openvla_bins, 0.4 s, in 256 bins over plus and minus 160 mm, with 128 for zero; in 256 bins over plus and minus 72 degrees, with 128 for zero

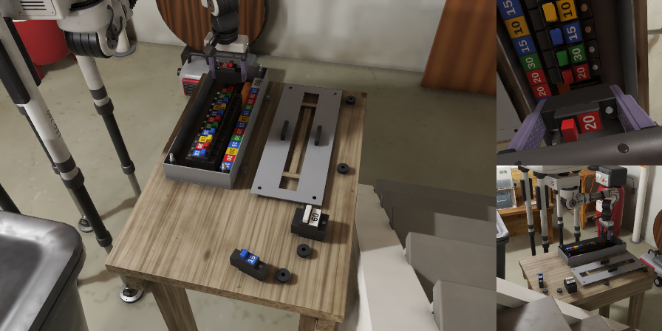R -54 -258 1243, 4 67 74, -97 -15 18, 75. Base. Camera 856, -4 -67 -74

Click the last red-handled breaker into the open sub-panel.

129 141 143 127 128 128 152 128 128 128
